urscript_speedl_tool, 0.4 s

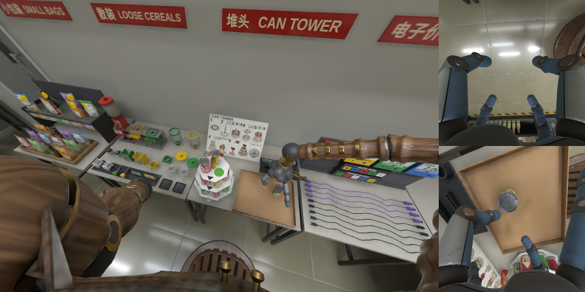R 319 791 396, -1 100 -1, -97 -1 -23, 73, tips 0 -46 179, 146 0 158, 0 46 179, -146 0 158. L -750 902 143, 0 100 0, 89 0 45, 120, tips 0 70 179, 69 0 179, 0 -69 179, -69 0 179. Base. Camera 928, 0 76 65, 100 0 0

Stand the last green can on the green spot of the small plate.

speedl(in_tool([0.054, -0.086, 0.064, 0.01, -0.01, -0.19]), a=5) # right
rq_move(161) # right
set_thumb([0.000, 0.000, 0.000]) # right
set_index([0.000, 0.000, 0.000]) # right
set_middle([0.000, 0.000, 0.000]) # right
set_ring([0.000, 0.000, 0.000]) # right
speedl(in_tool([-0.001, 0.001, -0.001, 0.00, 0.00, 0.00]), a=5) # left
rq_move(98) # left
set_thumb([0.000, 0.000, 0.000]) # left
set_index([0.000, 0.000, 0.000]) # left
set_middle([0.000, 0.000, 0.000]) # left
set_ring([0.000, 0.000, 0.000]) # left
set_base([0.000, 0.000, 0.000])
